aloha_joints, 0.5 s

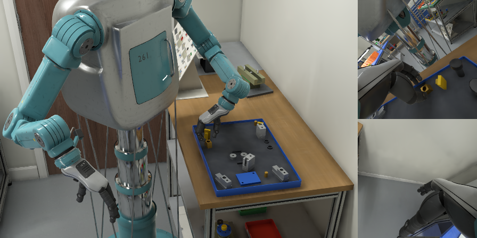R joints -22 29 46 124 53 -83 -15, 287 -482 1093, 0 0 -100, 100 0 0, 96, tips 15 -12 123, 21 106 124, 4 106 125. L joints 9 39 -40 102 72 -82 -93, 231 184 916, 0 0 -100, 59 81 0, 31, tips 15 -24 124, 24 -69 125, 7 -70 126. Torso joints 514. Base. Camera 949 -1106 1888, -47 71 -52, 84 55 -1
[0.154, 0.686, -0.706, 1.775, 1.258, -1.426, -1.617, 0.32, 0.015, -0.024, 0.124, 0.024, -0.069, 0.125, 0.007, -0.070, 0.126, -0.389, 0.505, 0.801, 2.157, 0.922, -1.447, -0.261, 1.00, 0.015, -0.012, 0.123, 0.021, 0.106, 0.124, 0.004, 0.106, 0.125, 0.514, 0.000, 0.000, 0.000]

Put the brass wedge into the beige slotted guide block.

[0.152, 0.654, -0.725, 1.688, 1.240, -1.389, -1.677, 0.32, 0.015, -0.024, 0.124, 0.024, -0.069, 0.125, 0.007, -0.069, 0.126, -0.389, 0.505, 0.801, 2.157, 0.922, -1.447, -0.261, 1.00, 0.015, -0.012, 0.123, 0.021, 0.106, 0.124, 0.004, 0.106, 0.125, 0.514, 0.000, 0.000, 0.000]
